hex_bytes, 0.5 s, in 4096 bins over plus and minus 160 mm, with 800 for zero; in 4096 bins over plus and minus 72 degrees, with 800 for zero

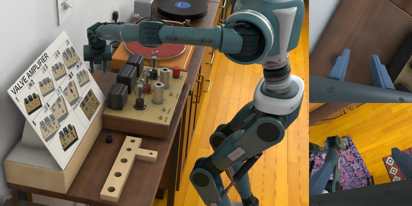R 412 776 2104, 0 100 0, 41 0 91, 110. L -190 983 1719, -3 95 31, 100 0 9, 39. Base. Camera 1848, 2 55 83, 100 -4 0

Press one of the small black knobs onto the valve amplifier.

8008008008008008000005B7576A0C90A852514A5C800800800
